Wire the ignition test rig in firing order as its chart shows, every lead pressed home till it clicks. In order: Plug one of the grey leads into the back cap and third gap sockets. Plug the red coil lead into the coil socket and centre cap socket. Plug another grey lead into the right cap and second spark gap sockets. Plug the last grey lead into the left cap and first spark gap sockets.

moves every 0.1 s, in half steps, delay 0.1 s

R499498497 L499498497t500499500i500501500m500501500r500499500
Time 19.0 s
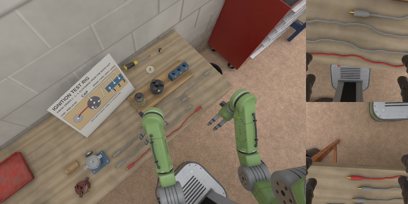C572 R584729305500600500428500430126t518426647i518574647m482574647r482426647e597694234 L496729287500600500572500570126t518574647i518426647m482426647r482574647e513692216

R508498503503498495500t500506500i500494500m500494500r500506500 L486498495501498506500t500494500i500506500m500506500r500494500
R520498513506496487500t500512500i500489500m500489500r500511500 L466496496501496513500t500488500i500512500m500512500r500488500
R532496524512494479500t500511500i500489500m500489500r500511500e498494506 L445494496501496520500t500488500i500512500m500512500r500488500
R541492535515492471500t500509499i500489499m500489499r500511499e498490506 L426492496502494526500t500491500i500511500m500511500r500489500
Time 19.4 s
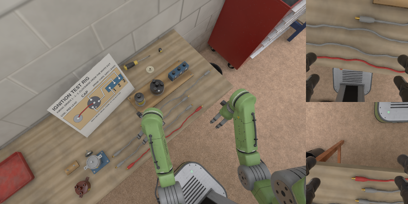C572 R588729308509600504431509429111t518437647i518564647m482564647r482436647e596694234 L489729286492600500570506571110t518563647i518437647m482437647r482563647e512692216

R544486542519490469500t500506500i500489500m500489500r500511500e496496509 L417486494503492528500t500494500i500511500m500511500r500489500
R542482545520488467500t500505500i500489500m500489500r500511500e497508512 L415484493503492531500t500495500i500511500m500511500r500489500e493500503
R538476547520488467500t500506500i500488500m500488500r500512500 L417480494503494531500t500495500i500511500m500511500r500489500
R537470549521490469500t500507500i500489500m500489500r500511500 L417476494503494531500t500494500i500511500m500511500r500489500
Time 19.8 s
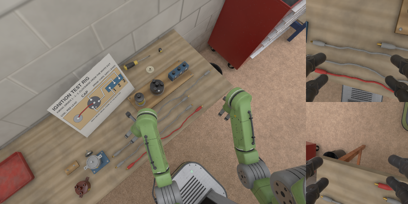C572 R598725319531593518442533426091t518444647i518551647m482551647r482449647e596694237 L470726286471596501563519575090t518556647i518449647m482449647r482551647e510692216

R532468549521488469500t500508500i500489500m500489500r500511500 L418472493503494531500t500492500i500511500m500511500r500489500
R527464550523488470500t500508500i500488500m500488500r500512500 L421470492504494534500t500492500i500511500m500511500r500489500
R523458552523488470500t500508500i500488500m500488500r500512500 L421466492504494534500t500491500i500512500m500512500r500488500
R517454553522486471500t500509500i500488500m500488500r500512500 L421464492505496532500t500491500i500512500m500512500r500488500
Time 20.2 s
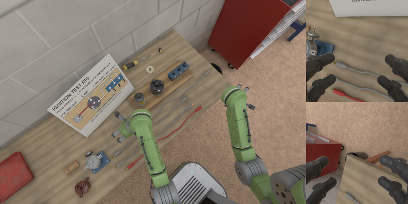C572 R605718331548581535458556428067t518454647i518537647m482537647r482463647e594696240 L451719286449586501554531579068t518546647i518462647m482462647r482538647e507691216

R511450551524484472500t500509500i500488500m500488500r500512500 L424460492505496532500t500491500i500512500m500512500r500488500
R507448551525484474500t500511500i500488500m500488500r500512500 L426458491505496532500t500490500i500512500m500512500r500488500
R500444550525484474500t500512500i500489500m500489500r500511500 L428454492505498532500t500488500i500512500m500512500r500488500
R495442550525484474500t500512500i500494500m500494500r500506500 L431450494505498532500t500488500i500506500m500506500r500494500
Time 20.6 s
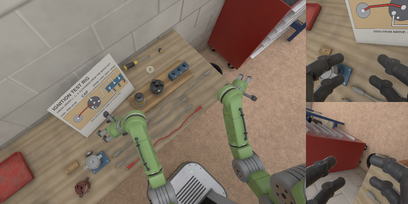C572 R607706343557563553479573435041t518466647i518524647m482524647r482476647e593698243 L434710285431572502544539581042t518534647i518476647m482476647r482524647e505691216

R489440548525484474500t500512500i500496500m500496500r500504500 L434448494505498532500t500487500i500505500m500505500r500495500
R483438546524482475500t500502499i500497499m500497499r500503499 L435446492505500532500t500496499i500507498m500507498r500493498
R478438543524482475500t500508497i500485495m500485495r500515495 L440444493505502532500t500488495i500520492m500520492r500480492
R472436541526482476500t500503500i500499500m500499500r500501500 L443442495505502532500t500496500i500500499m500500499r500500499
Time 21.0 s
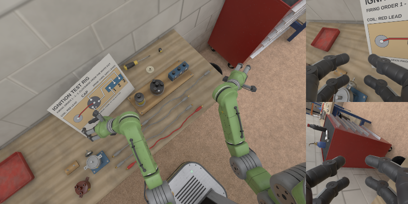C572 R604693355560541569502585448026t518476646i518517646m482517646r482483646e591699245 L420698284416554504533545583021t518522646i518486645m482486645r482514645e502691215

R466436540526480476500 L446440495505502532500t500492499i500507498m500507498r500493498
R461436536523478477500t500502501 L449438497505504532500t500488497i500511496m500511496r500489496
R456436533525478478500t500504499i500494498m500494498r500506498 L451436498505504532500t500501501i500493503m500493503r500507503
R451438530525478478500t500502500i500501500m500501500r500499500 L455438499503506531500t500505502
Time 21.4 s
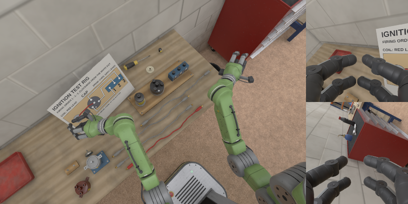C572 R595678364554518583524591465021t518481646i518517646m482517646r482483646e590700248 L408684284406533507524549584000t518511643i518495642m482493643r482507643e499690215

R446438526522476479500 L460438499503508531500
R441440523522476479500t500499501 L463436501503508531500m500494501r500506501
R436442519523476480500 L467436502501508530500
R432442514523474480500 L471436504501510530500i500499500
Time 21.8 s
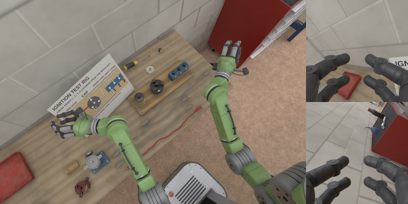C572 R582665370540496592542589485021t518481647i518518646m482518646r482482646e588700250 L399670286402511513517553583022t518519647i518481647m482481647r482519647e497689214

R428444509521474480500 L474436506500512532500
R423448506521474480500 L477438509499514530500
R421450502521472480500 L483442510500516529500
R419452498521472480500 L485444512498516528500
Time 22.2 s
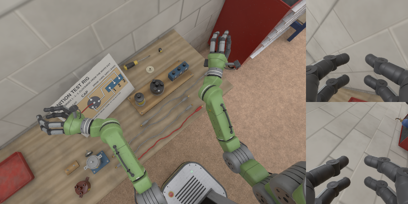C572 R565653373520477595556582508022t518481647i518519646m482519646r482481646e586700251 L394656289403490523513556582022t518519647i518481647m482481646r482519646e494689213

R417458494518472481500 L491446513496516527500
R413462489518472481500 L493448514496518527500
R412466484516472480500 L498454518495520525500
R411470481516470480500 L499460519493520524500
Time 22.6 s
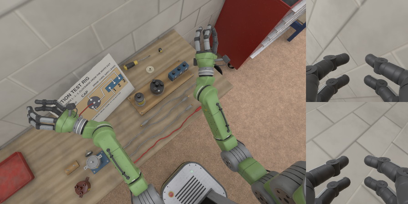C572 R545645372496464593564571530022t518481647i518519646m482519646r482481646e583700253 L392645293411473535512561578022t518519647i518481647m482481646r482519646e491688212

R412472477516470480500 L501464520492520523500
R410476473516470480500 L505470521491522520500
R412482469515470478500 L507476522488522518500
R413488465515470478500 L509482523486524517500
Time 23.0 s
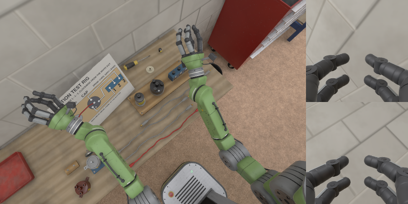C572 R524640367471457585565556551022t518481647i518519646m482519646r482481646e582698254 L393638299422463551514568572022t518519647i518481647m482481646r482519646e488688210

R413492461512470479500 L511486522484524516500
R413496458512470479500 L513494521483524515500
R419502455512470479500 L512500518484522513500
R428506456509472480500 L512504515485520512500
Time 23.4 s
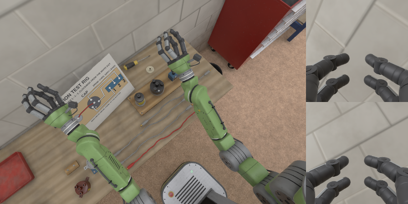C572 R504639358447456572560541569022t518481647i518519646m482519646r482481646e581692253 L396637305436462567517578560022t518519647i518481647m482481646r482519646e485683208

R433508457509474480500 L513508513483520508500
R430512453510474478500 L511516512481520507500
R428518449508472477500 L513522513478522507500
R428524446507470476500 L511530512475522505500
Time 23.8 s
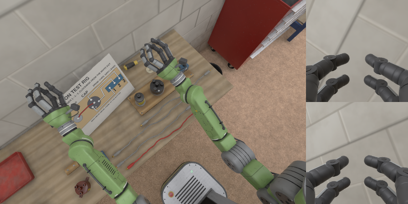C572 R488642348428461557551527582022t518481647i518519646m482519646r482481646e580684252 L399641309449468580520586546022t518519647i518481647m482481646r482519646e484671204

R437526447507472476500 L510532507476518503500
R453522456506478480500 L508528503480514501500
R470516470505486486500 L506518499486510500500
R488506485502492494500 L506506499
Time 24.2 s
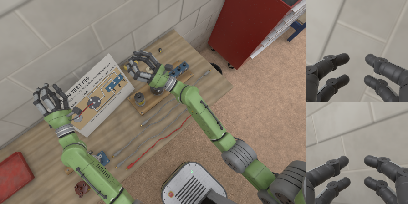C572 R476647338415471543540517590022t518481647i518519646m482519646r482481646e578680253 L400648311459480589523592531022t518519647i518481647m482481646r482519646e483663202

R499502494
L503498499
R503498499
B500499500
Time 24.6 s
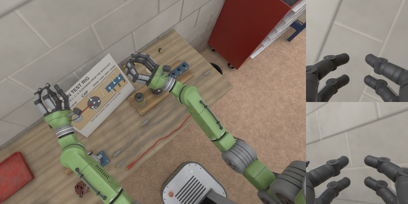C572 R476648338414471542539516591022t518481647i518519646m482519646r482481646e578679253 L401648311459481589523593530022t518519647i518481647m482481646r482519646e483663202

B499493498
B497483496
B494472494
B493462492
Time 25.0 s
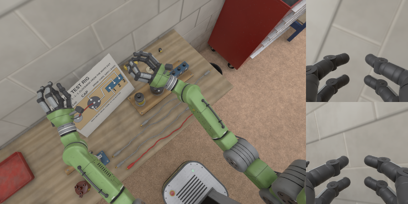C572 R481647342414471543540516590022t518481647i518519646m482519646r482481646e585679257 L406649315460481590524592530022t518519647i518481647m482481646r482519646e489663207

B491454490
B490448489
B489443488
B489441487
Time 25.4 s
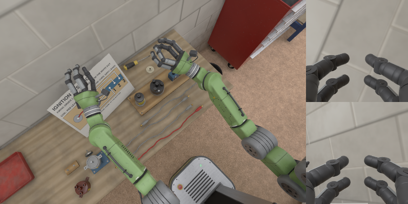C572 R507647358416471546543517589022t518481647i518519646m482519646r482481646e606679268 L431648334463481591524593529022t518519647i518481647m482481646r482519646e509663222

B489442487
B489444488
B490447489
B491453490
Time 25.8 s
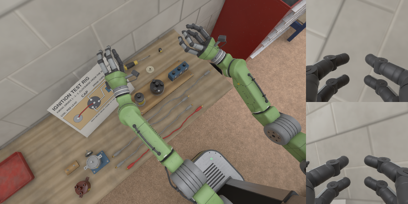C572 R535647374418471549546517587022t518481647i518519646m482519646r482481646e630679281 L458648353467481592525593528022t518519647i518481647m482481646r482519646e531663238

B492461491
B494470493
B497480495
B499491498
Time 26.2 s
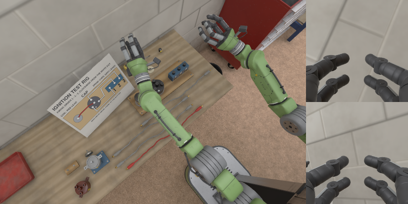C572 R552647383419471551548517586022t518481647i518519646m482519646r482481646e644679287 L475648364469481593526593528022t518519647i518481647m482481646r482519646e544663246

hold
hold
hold
hold
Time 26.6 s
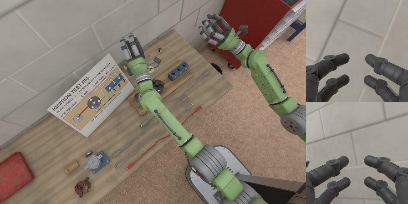C572 R550647382419471551548516586022t518481647i518519646m482519646r482481646e644679288 L472648363469481593526592528022t518519647i518481647m482481646r482519646e544663247

hold
hold
hold
hold
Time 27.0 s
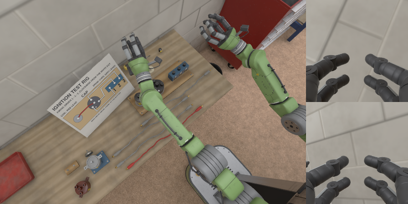C572 R552647383419471551548517586022t518481647i518519646m482519646r482481646e645679288 L474648364469481593526593528022t518519647i518481647m482481646r482519646e544663247

hold
hold
R502502496 L502502496
R504514497e498516504 L504514497e498516504
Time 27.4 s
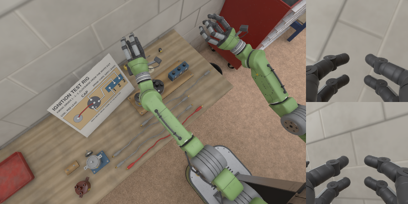C572 R551648383419471551548516586022t518481647i518519646m482519646r482481646e645679288 L473648363469481593526592528022t518519647i518481647m482481646r482519646e544663247

R503530499e498532504 L504528497e498530504
R503542499e498542504 L503542499e498542504
R501548498e498548504 L501550498e498550504
R501548498e498548504 L501548498e498550504
